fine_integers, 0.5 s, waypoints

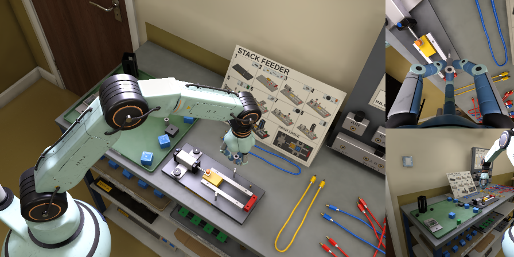R 461 -343 1034, 0 1 -100, 47 -88 -1, 12, tips 0 -15 146, 13 7 146, -10 6 146. Base. Camera -181 -621 2104, 49 35 -80, 57 -82 -1
46088,-34309,103381,-30392,-7628,-21,1191,0,-1522,14610,1278,710,14627,-1048,590,14602,0,0,0

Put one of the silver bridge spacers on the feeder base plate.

46060,-34696,100915,-30466,-7646,-15,0,100,-771,14253,230,-141,13976,-428,385,14279,3,-1,1
